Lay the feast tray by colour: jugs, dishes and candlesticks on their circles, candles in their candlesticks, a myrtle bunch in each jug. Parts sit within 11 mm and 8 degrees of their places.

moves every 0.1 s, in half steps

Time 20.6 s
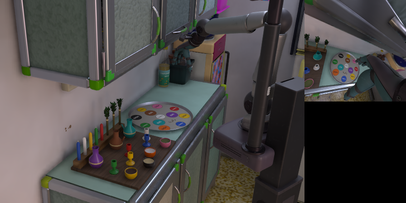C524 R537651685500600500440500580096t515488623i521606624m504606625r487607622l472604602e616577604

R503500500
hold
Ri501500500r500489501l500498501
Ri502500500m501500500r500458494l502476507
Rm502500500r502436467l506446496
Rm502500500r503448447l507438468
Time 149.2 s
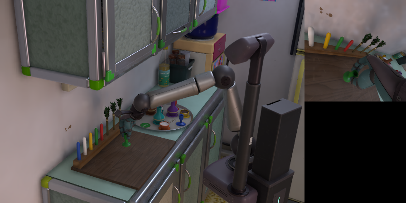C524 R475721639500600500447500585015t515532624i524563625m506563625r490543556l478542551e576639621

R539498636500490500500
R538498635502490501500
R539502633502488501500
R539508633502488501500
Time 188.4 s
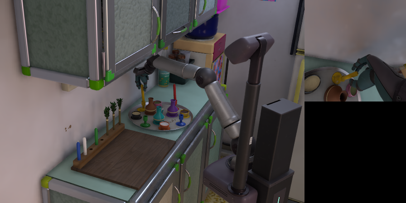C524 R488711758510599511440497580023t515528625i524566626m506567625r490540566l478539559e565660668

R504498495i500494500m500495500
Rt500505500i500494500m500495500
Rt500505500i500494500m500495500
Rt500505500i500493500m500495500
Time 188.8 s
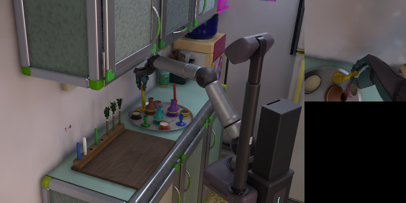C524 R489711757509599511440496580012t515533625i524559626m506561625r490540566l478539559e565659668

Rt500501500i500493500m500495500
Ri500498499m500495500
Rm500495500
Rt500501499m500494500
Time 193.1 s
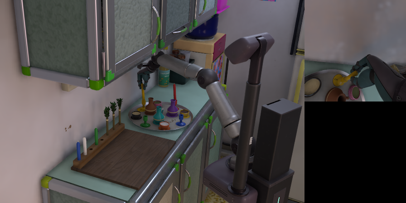C524 R489711762500600500440500580005t514534624i524555626m506554624r490543556l478542551e568663675

R506494505
R504490501
R500488497t502511497m500496499
R498488493t502509498i498493498m500497499
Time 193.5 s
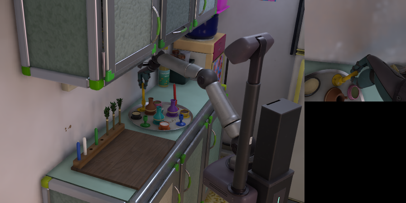C524 R489710762500600500440500580005t513534624i524555626m506554625r490543556l478542551e568664675

R494490491
R493494490l501499500
R494496491t502510497
R496496492
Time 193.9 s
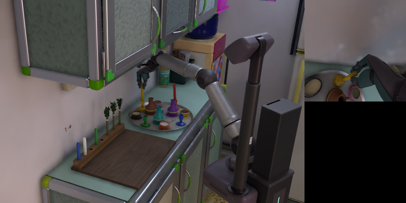C524 R488709761500600500440500580006t514534625i524556627m507554625r490543556l478542551e567664675

Rt502512496i498492497m499496498
Rt502513496
hold
Ri498491497
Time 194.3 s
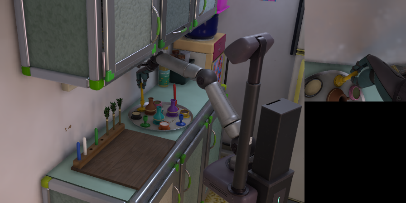C524 R488709760500600500440500580005t513535624i524556627m506554625r490543556l478541551e567663675

hold
hold
hold
hold
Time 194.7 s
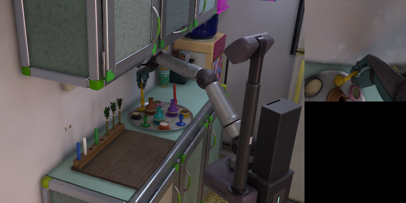C524 R488709760500600500440500580005t513535624i524556627m506554625r490543556l478541551e567663675

hold
hold
R501498498
R497500500
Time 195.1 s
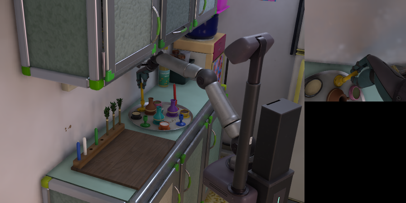C524 R488709760500600500440500580005t513535624i524556627m506554625r490543556l478541551e567663675

R497502500
R497504500
R498506499
R501506498
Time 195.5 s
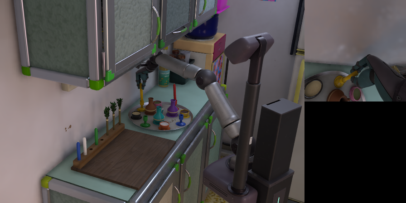C524 R487710760500600500440500580005t513535624i524555627m506554625r490543556l478541551e566664675

R503506500
R506504499
R508504499
R510502497
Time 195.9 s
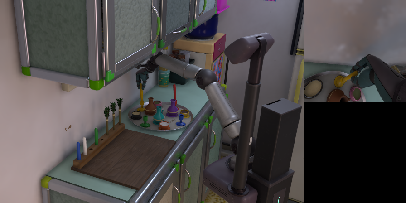C524 R487710760500600500440500580005t513535624i524555627m506554625r490543556l478541551e566664675

R510504497
hold
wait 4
R507504500
R509502502
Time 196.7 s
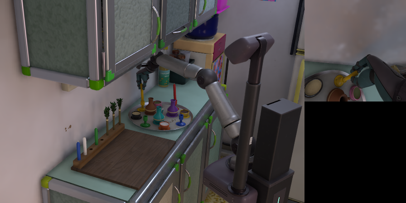C524 R488710760499600500440499580005t513535624i524555627m506554625r490543556l478541551e567663674

R510502503
R510502503t502509498i498494498m500497499
Rt501503499i500498499m500499499
Rt500499500i500501500m500501500
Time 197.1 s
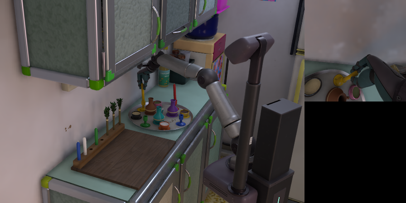C524 R489710761500600500440500580005t513534625i524556627m506554625r490543556l478541551e568663675

Rt500497500i500503500m500504500
Rt500495500i500505500m500505500
hold
Rt500499500i500504500m500503500
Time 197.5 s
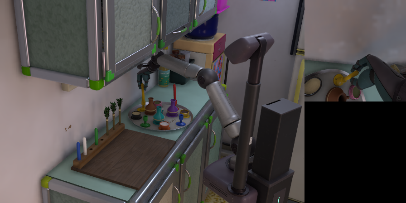C524 R489711761500600500440500580014t513530625i525560626m506559625r490543556l478541551e568663675

Rt501502500r500498503l501498503
Ri499501499m500502501r500498506l500498505
Rt502502500r500499505l500499504
Ri499499499r500500503l500499502
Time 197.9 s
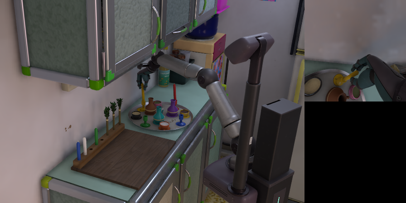C524 R489711761500600500440500580015t514532625i524562626m506561625r490541561l478540555e568663675

Rm501500500r500500502l501500502
Rr500500502
Rr500500502
Rr500500502l500500502
R503488500r500500502
R503470500r500500502l500500502
